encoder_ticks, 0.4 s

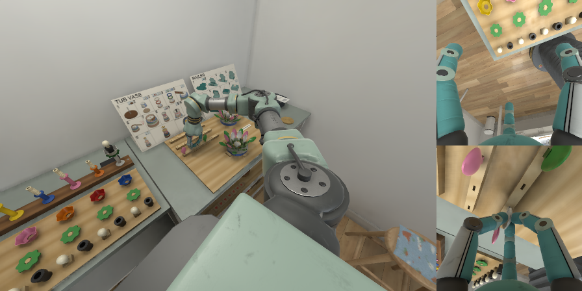R joints 76 60 -87 82 -114 85 4, 538 -408 68, 10 15 -98, -99 14 -8, 6, tips 0 -11 147, 9 6 146, -9 6 146. L joints 115 44 -100 74 -120 127 -104, 554 333 340, 0 0 -100, 0 -100 0, 142, tips 0 82 147, 71 -41 147, -71 -41 147. Torso joints 376. Base. Head -51 45. Camera 78 -64 613, 45 -55 -70, -77 -63 0
2917,2729,1059,2978,745,3016,2092,6,0,-11,147,9,6,146,-9,6,146,3353,2545,913,2894,682,3495,860,142,0,82,147,71,-41,147,-71,-41,147,376,0,0,2048,1470,2554

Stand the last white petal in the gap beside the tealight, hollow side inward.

2951,2757,1060,3018,740,3052,2092,0,0,2,140,-3,-3,137,4,-4,136,3353,2545,913,2895,682,3495,861,142,0,82,147,71,-41,147,-71,-41,147,376,0,0,2048,1470,2554
